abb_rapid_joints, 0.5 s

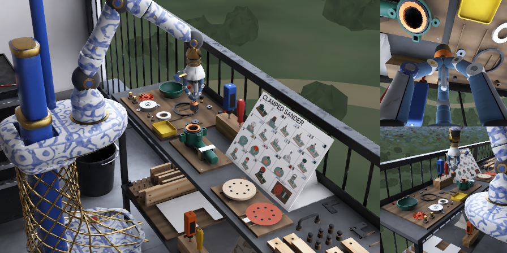R joints 6 21 -21 106 10 55 -103, 458 -170 191, 1 1 -100, 32 95 1, 2, tips 0 -10 146, 8 4 147, -8 4 146. Torso joints 514. Base. Camera -596 -2048 1298, 42 76 -50, 88 -48 0
MoveAbsJ [6.1,20.5,-21.2,105.9,9.7,54.8,-102.7], vmax, fine, tool0;
g_MoveTo 2.3;
Set_thumb [0.0,-9.8,146.1];
Set_index [7.9,4.3,146.7];
Set_middle [-7.6,4.0,146.3];
Set_torso [513.9];
Set_base [0.0,0.0,0.0];

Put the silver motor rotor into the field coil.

MoveAbsJ [16.0,20.4,-23.1,106.2,10.1,55.2,-114.6], vmax, fine, tool0;
g_MoveTo 0.0;
Set_thumb [0.0,2.2,139.4];
Set_index [-8.2,-6.4,135.7];
Set_middle [7.7,-4.6,136.1];
Set_base [-0.1,0.2,0.0];
